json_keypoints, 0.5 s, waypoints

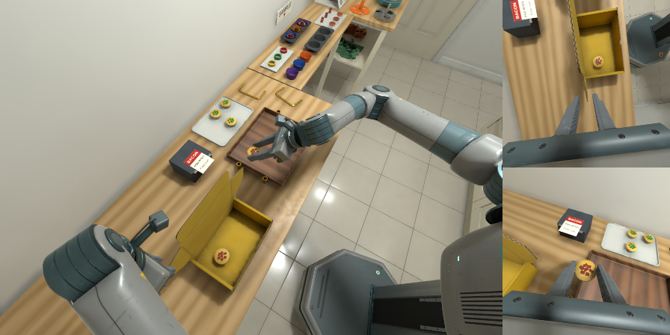R 716 -250 138, 67 1 -75, 1 -100 0, 49. L 787 191 234, -2 -10 -99, -98 20 0, 30. Base. Camera 595 195 810, 14 -49 -86, -94 -34 4
{"right": {"points": [635.9, -250.7, 227.9, 715.4, -215.2, 138.5, 716.3, -283.9, 138.4]}, "left": {"points": [789.7, 203.7, 353.2, 762.9, 196.6, 233.7, 812.0, 186.4, 233.9]}, "base": [0.0, 0.0, 0.000]}

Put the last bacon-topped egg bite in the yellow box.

{"right": {"points": [581.9, -66.7, 236.0, 660.8, -31.9, 146.1, 661.8, -98.6, 145.9]}, "left": {"points": [789.7, 204.3, 352.8, 763.1, 197.2, 233.4, 812.2, 187.0, 233.5]}, "base": [0.1, 0.2, 0.000]}
